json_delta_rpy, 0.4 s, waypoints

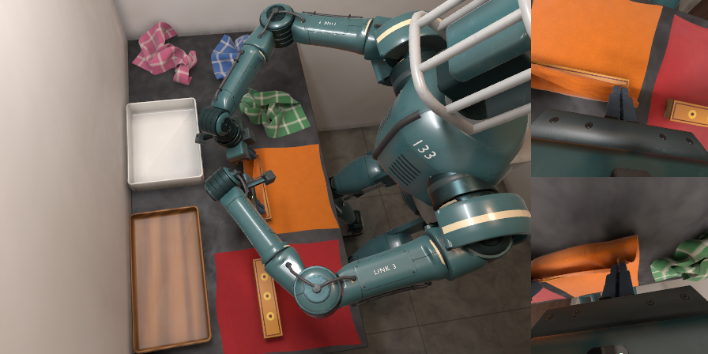R 408 -147 58, -44 -1 -90, 1 -100 0, 3. L 409 15 58, -43 0 -90, 0 100 0, 2. Camera 511 372 1063, -12 -40 -91, -99 15 6

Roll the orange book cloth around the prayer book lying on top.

{"right": {"position": {"x": -8.3, "y": -0.7, "z": 7.6}, "rotation": {"roll": 0.1, "pitch": -13.1, "yaw": 0.0}, "grip": 0.05}, "left": {"position": {"x": -6.8, "y": -1.3, "z": 7.6}, "rotation": {"roll": 0.1, "pitch": -13.5, "yaw": 0.0}, "grip": 0.00}}
